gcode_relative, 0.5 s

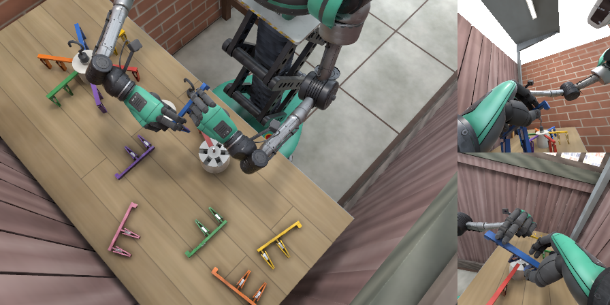R 509 85 195, -42 35 -84, 18 94 30, 32, tips 15 23 125, 24 70 125, 6 70 126, -10 40 66, -21 39 60. L 430 101 232, -22 -94 -27, -31 33 -89, 3, tips 16 -39 124, 20 -58 126, 3 -56 125, -10 -40 66, -21 -39 60. Base. Camera 700 475 1023, -25 -25 -94, -71 71 0

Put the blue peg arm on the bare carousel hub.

T1 G91 G1 X-0.3 Y0.7 Z1.2 A0.0 B0.0 C0.0 S32.7
T2 G91 G1 X0.0 Y0.0 Z0.0 A0.0 B0.0 C0.0 S0.0
